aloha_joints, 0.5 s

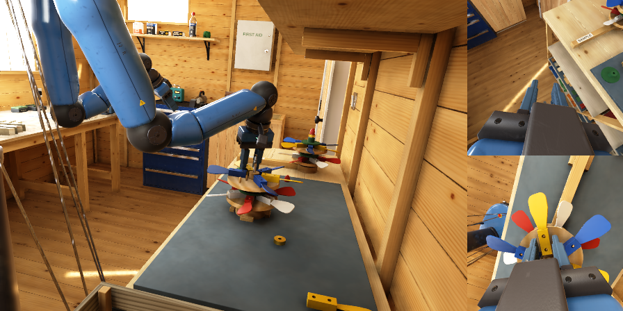R joints -2 17 94 14 -107 -68, 548 -150 149, 7 24 -97, 96 -27 0, 30. L joints 20 -2 129 0 -84 -15, 504 370 255, 64 23 -73, 15 -97 -18, 30. Torso joints 836. Base. Camera 16 -865 432, 53 80 -27, 84 -53 8
[0.352, -0.034, 2.254, 0.005, -1.474, -0.268, 0.32, -0.027, 0.304, 1.639, 0.248, -1.860, -1.191, 0.32, 0.836, 0.000, 0.000, 0.000]

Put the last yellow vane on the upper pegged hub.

[0.352, -0.035, 2.255, 0.004, -1.474, -0.267, 0.32, 0.018, 0.435, 1.566, 0.242, -1.954, -0.976, 0.32, 0.836, 0.000, 0.000, 0.000]
